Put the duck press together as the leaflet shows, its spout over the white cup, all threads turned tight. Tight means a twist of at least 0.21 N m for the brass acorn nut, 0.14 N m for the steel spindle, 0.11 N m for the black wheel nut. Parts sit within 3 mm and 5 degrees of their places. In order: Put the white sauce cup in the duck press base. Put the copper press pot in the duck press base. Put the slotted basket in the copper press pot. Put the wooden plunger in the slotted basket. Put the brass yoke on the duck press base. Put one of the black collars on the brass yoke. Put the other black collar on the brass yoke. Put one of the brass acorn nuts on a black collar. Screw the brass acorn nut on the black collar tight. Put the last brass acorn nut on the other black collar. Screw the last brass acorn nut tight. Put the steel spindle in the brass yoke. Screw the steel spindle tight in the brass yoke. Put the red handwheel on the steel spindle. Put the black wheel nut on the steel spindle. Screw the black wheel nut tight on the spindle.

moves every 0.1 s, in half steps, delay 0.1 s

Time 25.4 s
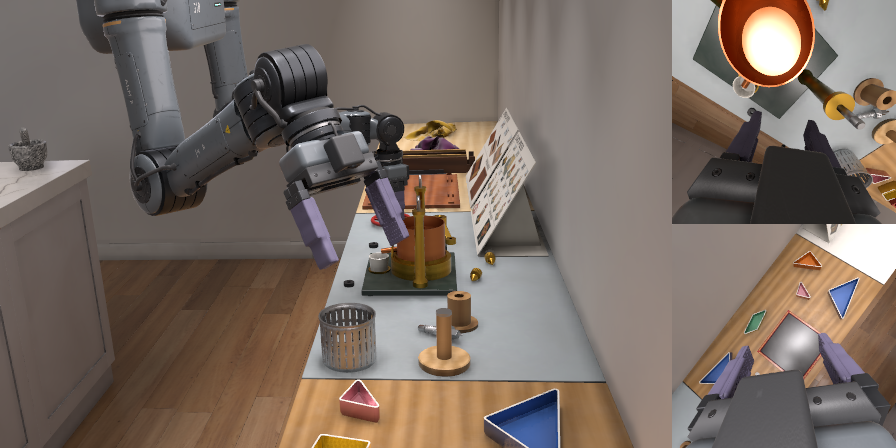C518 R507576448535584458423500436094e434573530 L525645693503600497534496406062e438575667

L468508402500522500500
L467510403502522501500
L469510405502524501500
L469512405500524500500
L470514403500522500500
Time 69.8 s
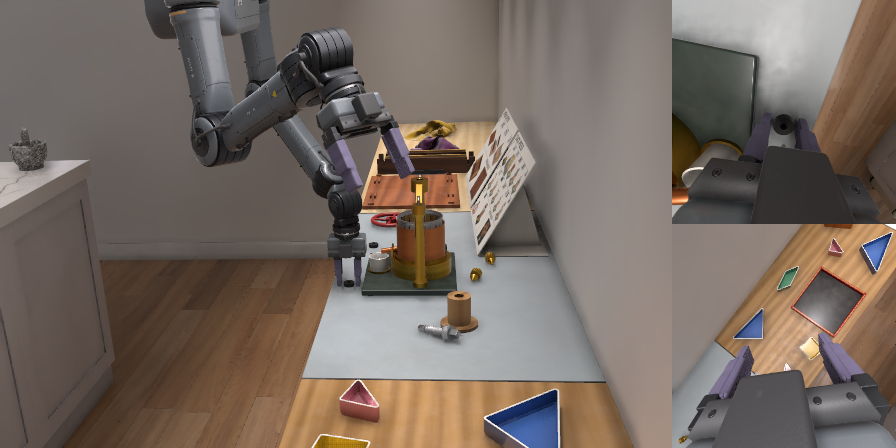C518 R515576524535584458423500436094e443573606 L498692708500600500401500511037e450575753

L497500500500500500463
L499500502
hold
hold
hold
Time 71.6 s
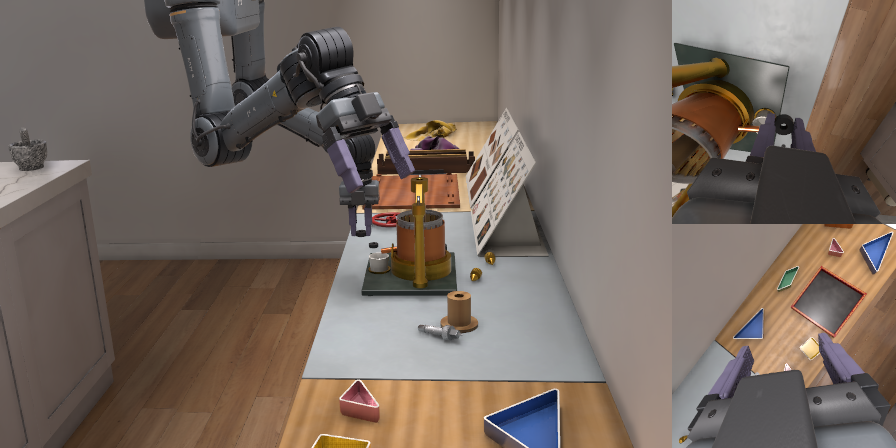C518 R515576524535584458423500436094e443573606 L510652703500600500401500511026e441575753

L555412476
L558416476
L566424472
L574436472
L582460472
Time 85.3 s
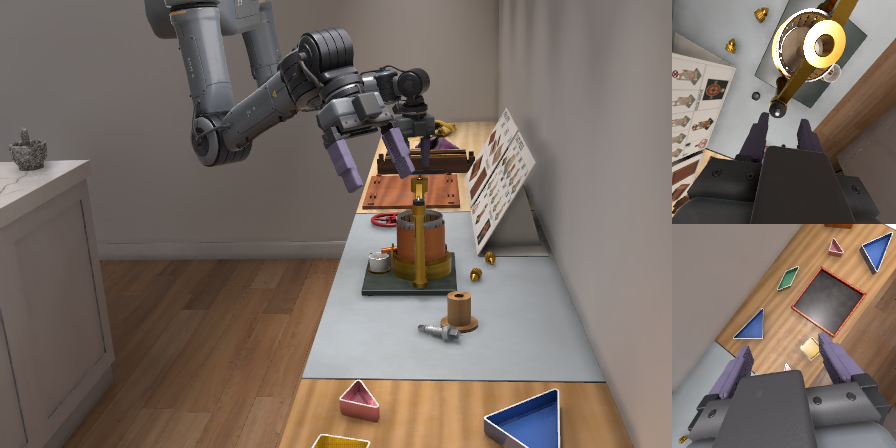C518 R515576524535584458423500436094e443573606 L542624743500600500404500472046e452574737

L427490511500514500500e429500481
L445494508500520500500
L466496505500518500500
L483498504499512502500
L493498502500506503500
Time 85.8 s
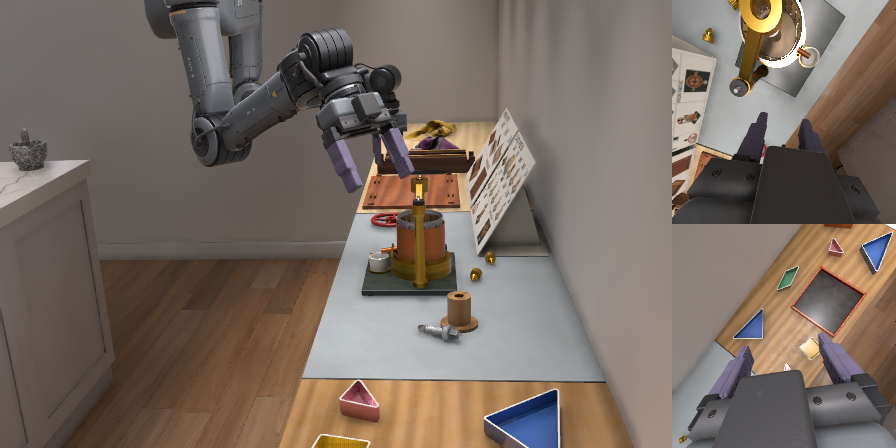C518 R515576524535584458423500436094e443573606 L528622745501600500402501482046e441574734

L498498499
hold
hold
hold
B501500499
B507501494
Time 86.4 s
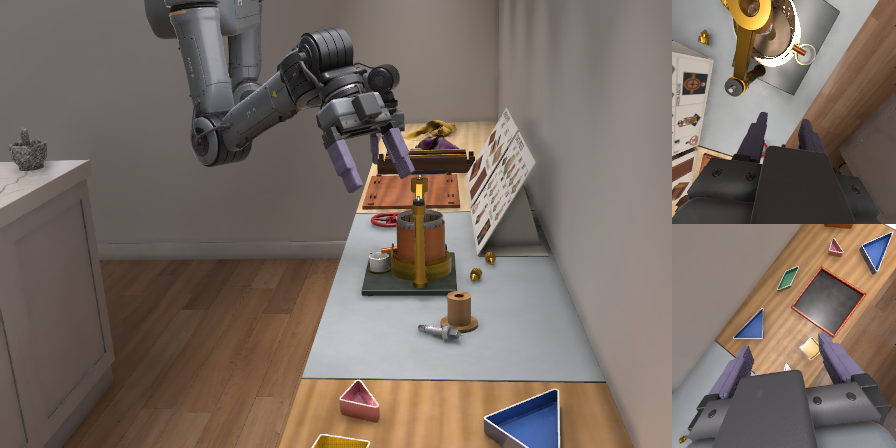C518 R515576524535584458423500436094e443573606 L527621745499600500401499485046e441574733

B518503485
B531505475
B542506466
B551507458
B557507453
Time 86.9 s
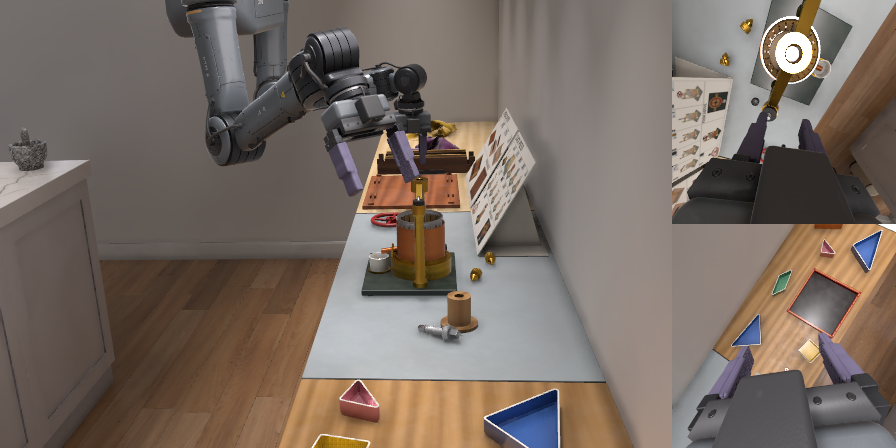C518 R516577516530584455417500444094e453573605 L551621735499600501400499495046e464574732

B561507450
B562508449
B559508451
B553507456
B545505462
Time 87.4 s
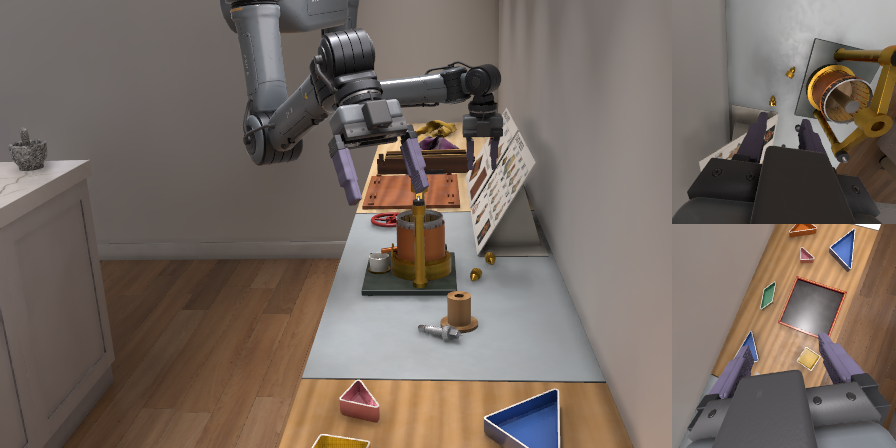C518 R516576502521584450408500461094e471573601 L592621710500600501401499514046e505574724

B536504470
B524504480
B511502490
hold
hold
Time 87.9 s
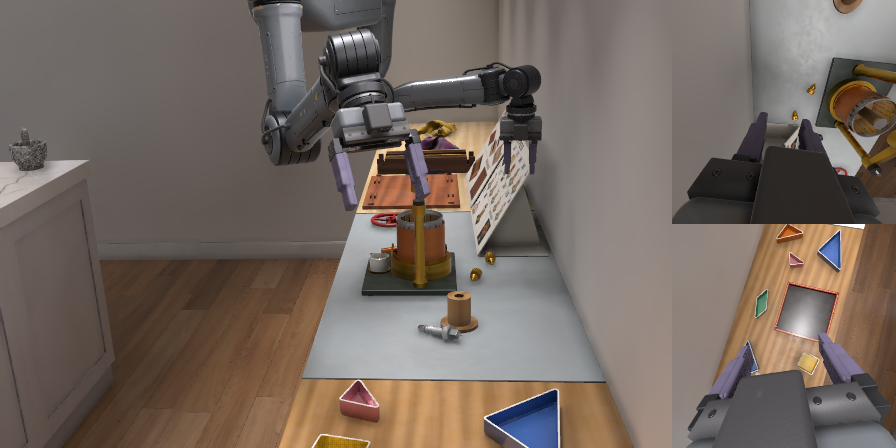C518 R515576497518584449405500467094e476573599 L604621700499600501402499520046e519574719

hold
hold
hold
L495524512506498500500
L492550525510496501500
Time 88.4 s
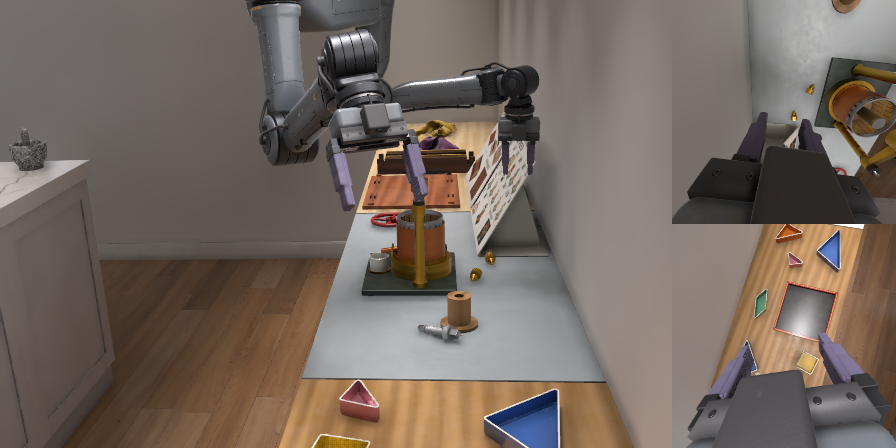C518 R515576497518584449406500467094e476573599 L604622700500600501402500520046e519574719

L487572539516492500500
L485584545517490499500
L483592551520492498500
L484592552520492498500
L486590554520490498500
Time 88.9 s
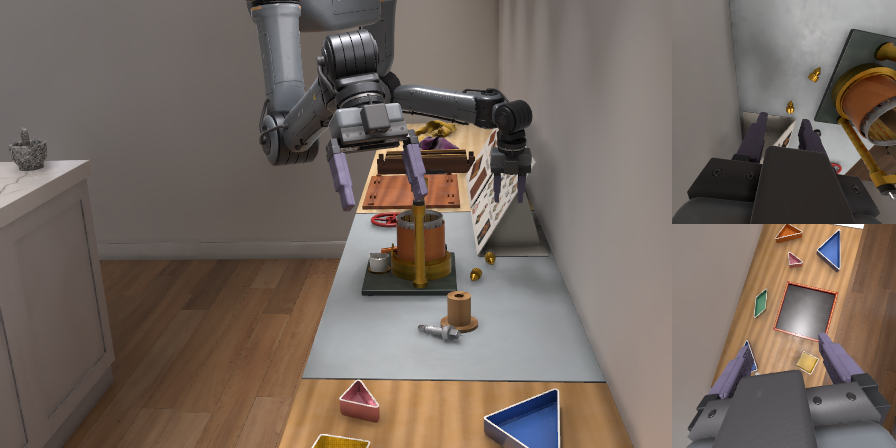C518 R515576497518584449405500467094e476573599 L600647713499598520401497512046e526573747

L484590552521490497500
L484590552521490497500
L487588552521490497500
L488586548521492497500
L490578542520492496500
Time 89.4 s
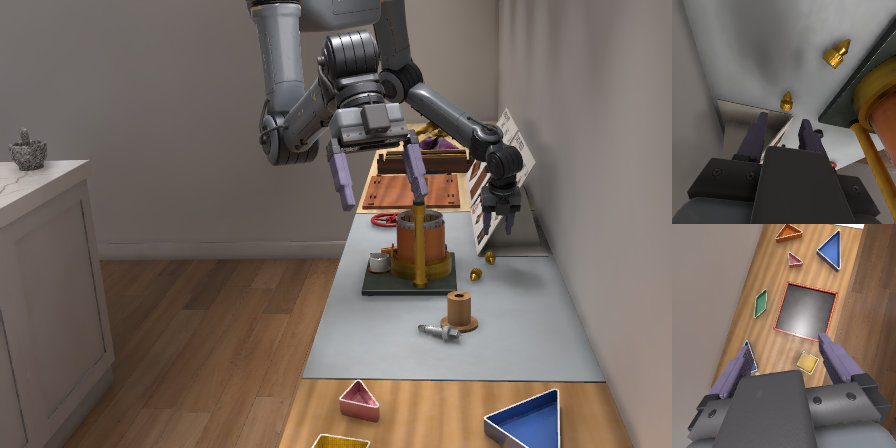C518 R515576497518584449405500467094e476573599 L596672727499592540400498502046e541570754

L492556530514494496500
L496534517510496498500
L499516507
hold
hold
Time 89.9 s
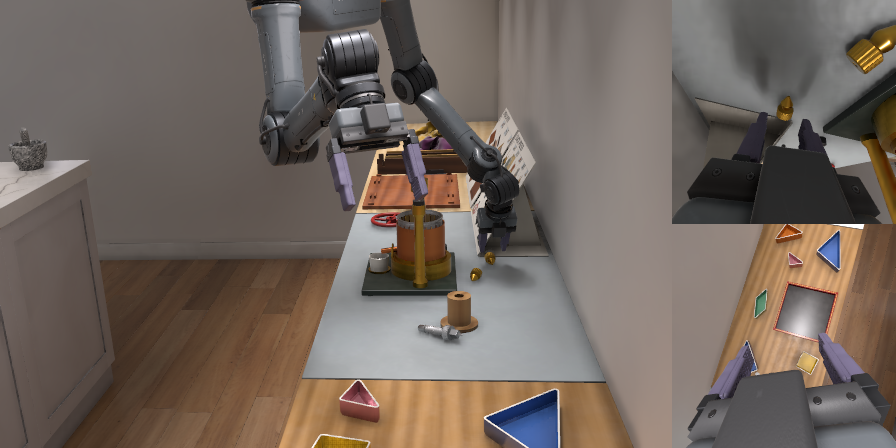C518 R515576497518584449406500467094e476573599 L595681732499588547400500498046e546570750

hold
hold
L498500499
hold
hold
L498500499
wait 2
L499516510
L498532517
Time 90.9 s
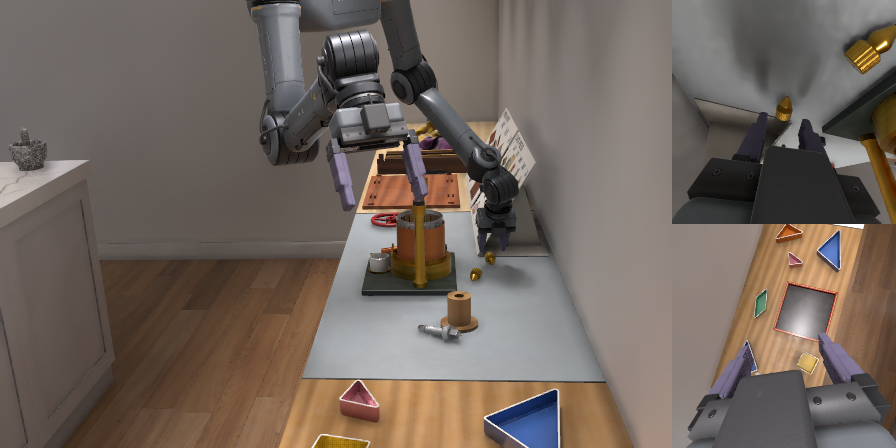C518 R515576497518584449406500467094e476573599 L594682733499588547400500498046e547570750

L498534517
L498530514
L500526513
L501520511
L499510507
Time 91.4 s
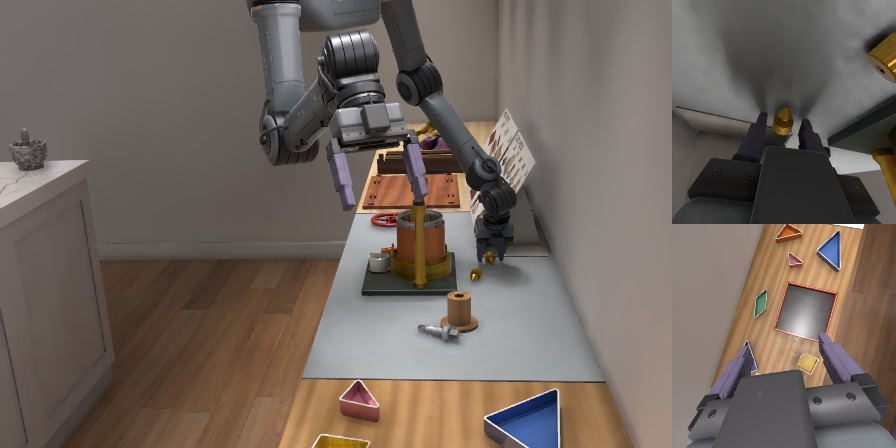C518 R515576497518584449406500467094e476573599 L594690737499588547400500498046e550570745

hold
L500500500500498500500
L501500498500498500460
L501500498500500500460
L499500502500500500460
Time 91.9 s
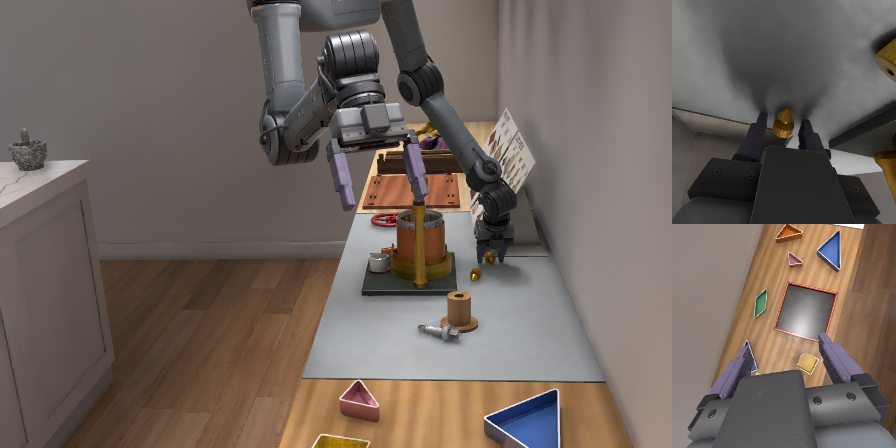C518 R515576497518584449406500467094e476573599 L594690737499588547400500497046e550570744

hold
L500500500500500500460
L500500500500500500472
hold
hold
L500478497498500496500
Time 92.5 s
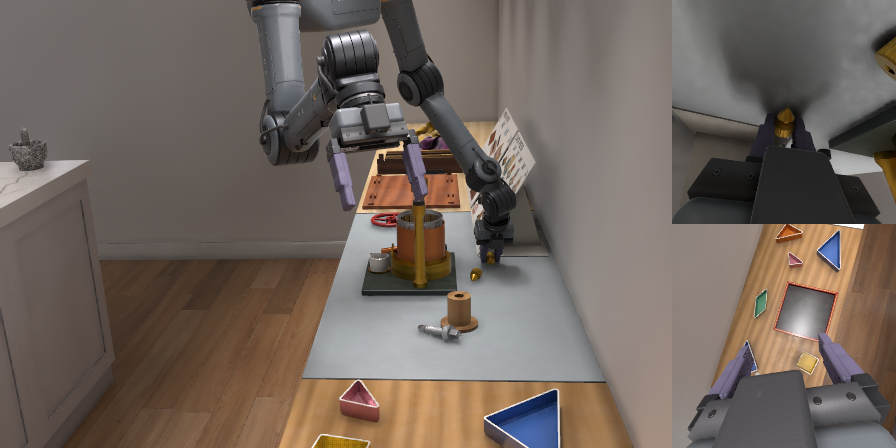C518 R515576497518584449406500467094e476573599 L594690737499588547400500497027e550570745

L502456494495498490500
L505446488492492482500
L508444472487490473500
L505446460485488469500
L505450454484488470500
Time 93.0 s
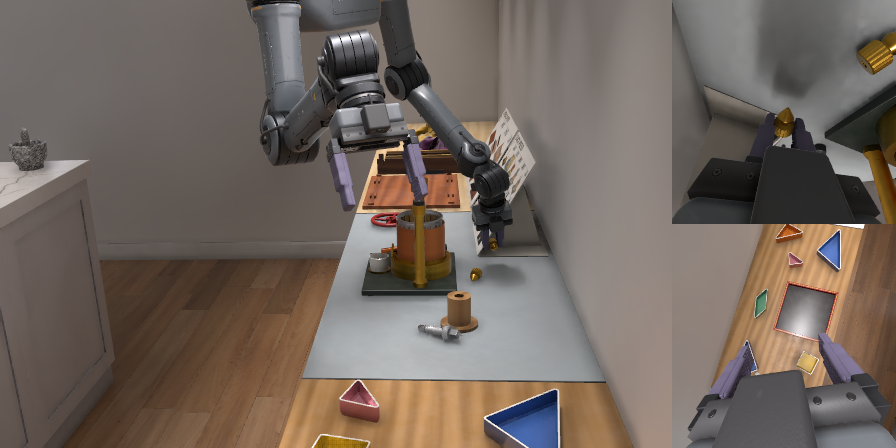C518 R515576497518584449406500467094e476573599 L595676731513591539402519489027e541567761

L506454450482488472500
L506456447482488472500
L506456444482488472500
L506458444479490472500
L507458446478490473500e509492511
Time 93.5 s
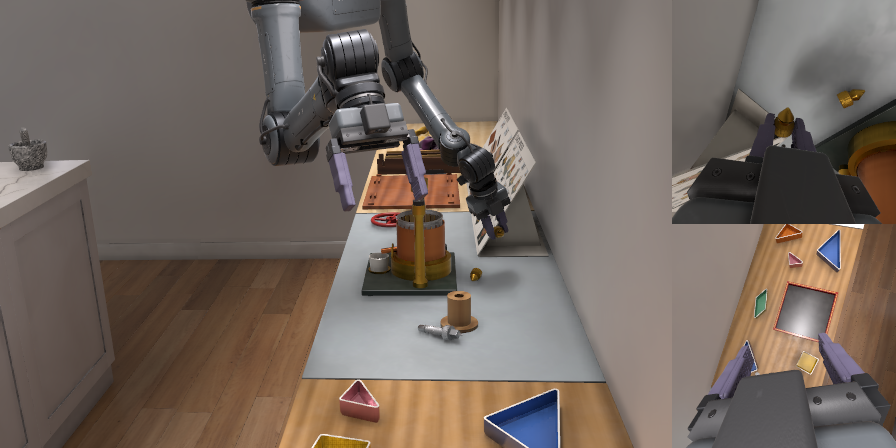C518 R515576497518584449406500467094e476573599 L597664717535591525413541473027e541564768

L506458444477488475500
L505460441477488475500
L507460443477490475500
L507458443475490476500
L505458441473490477500
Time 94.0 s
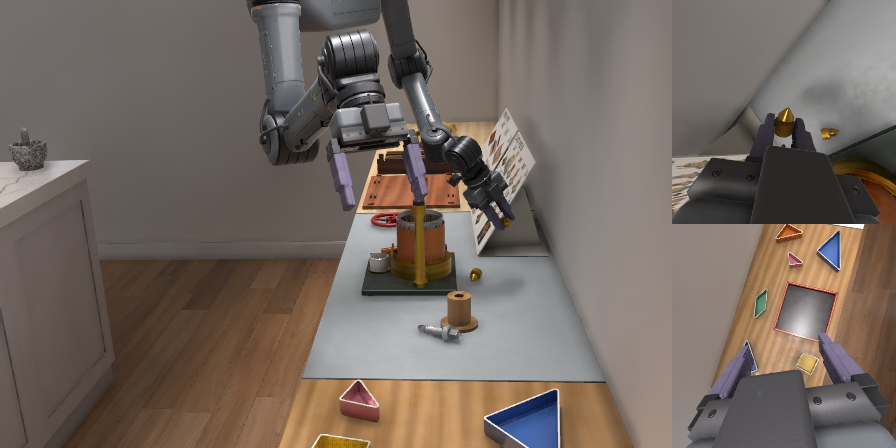C518 R515576497518584449406500467094e476573599 L598652701553584509427551454027e545563767

L504460440471492478500
L504460440471492478500
L505458441473492479500
L505458441472492481500
L504458440469494481500
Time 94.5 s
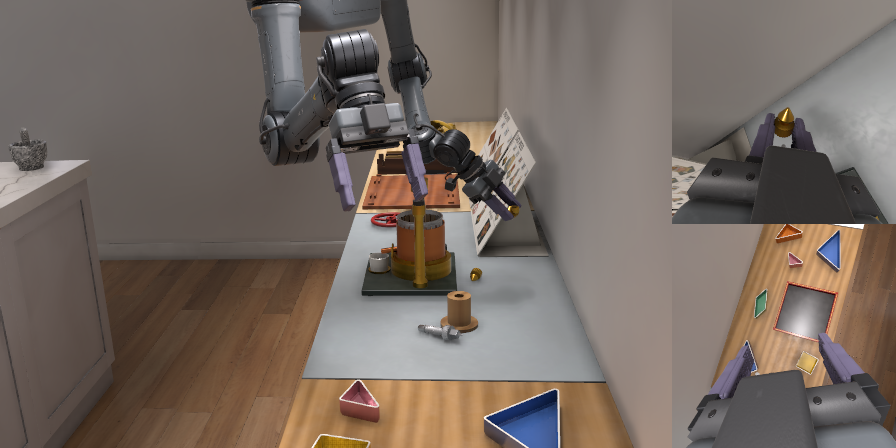C518 R515576497518584449406500467094e476573599 L599641684569572492442548434027e543566762

L504460440469494481500
L504460440470494482500
L502460439469496484500
L504460440466496484500e498510477
L504460440466498484500
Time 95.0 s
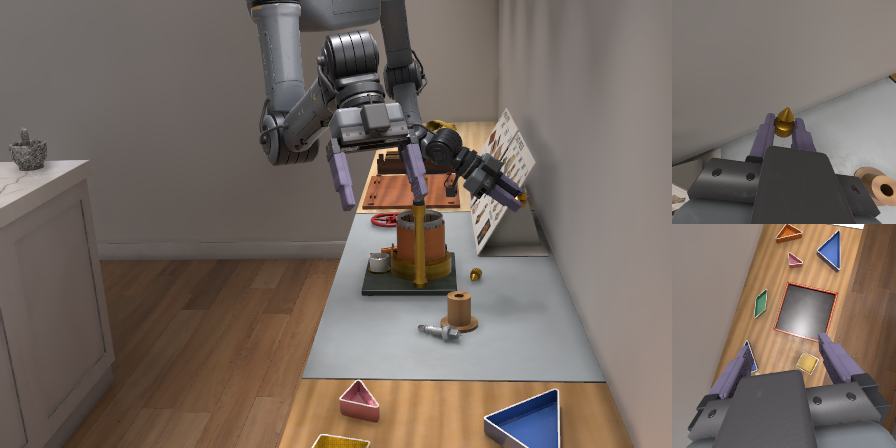C518 R515577497518584449406500467094e476573599 L600630668580555477452534419027e540570755

L504460440468500485500
L500460439466500487500
L501460438466500487500
L502462439466500487500
L503464444468502488500
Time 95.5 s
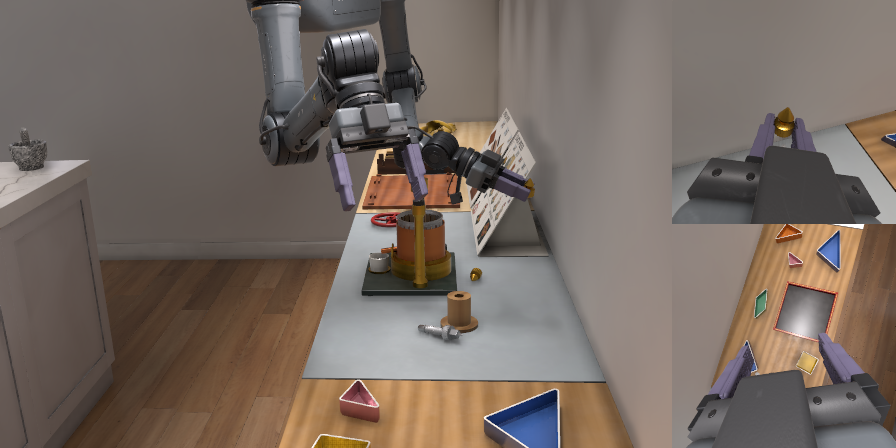C518 R515576497518584449405500467094e476573599 L601619651586535462456512411027e538572747

L502470452472504492500
L500480466481502494500
L500490479490502497500
L498496490494502498500
Le508498499
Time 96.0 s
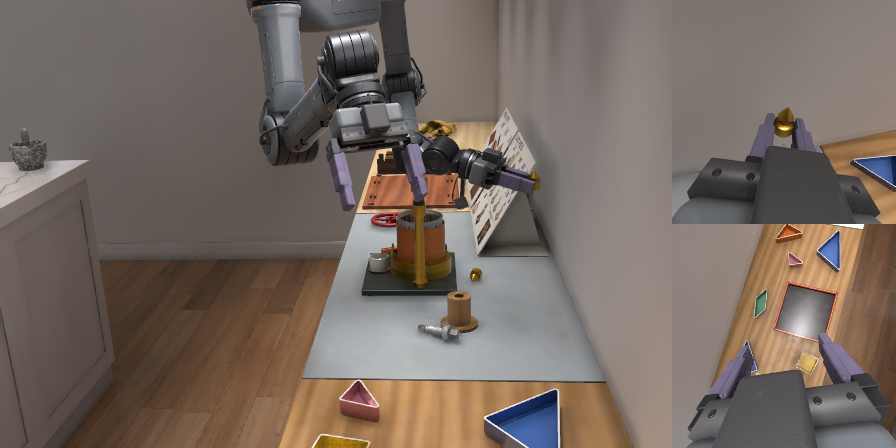C518 R515576497518584449406500467094e476573599 L601614642586524456454500411027e538573743

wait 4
L502500501
hold
hold
hold
B497499503
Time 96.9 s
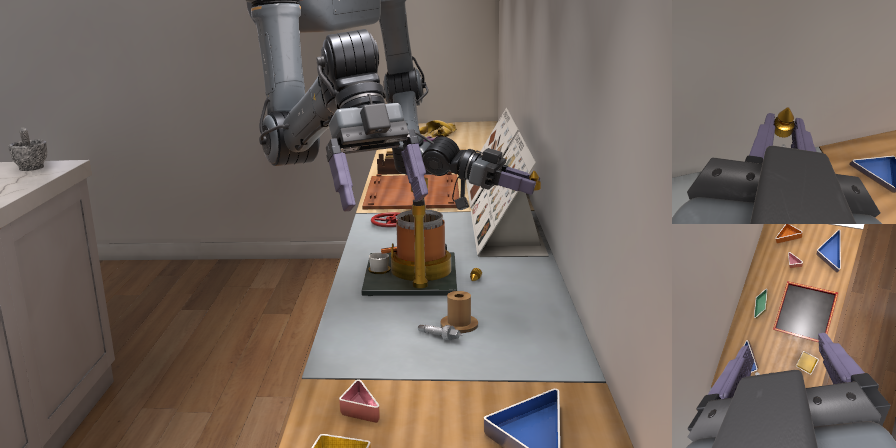C518 R515576497518584449406500467094e476573599 L601614643586524456454500411027e539573743

B488498510
B475495520
B463493530
B454490538
L499500502 B446488545
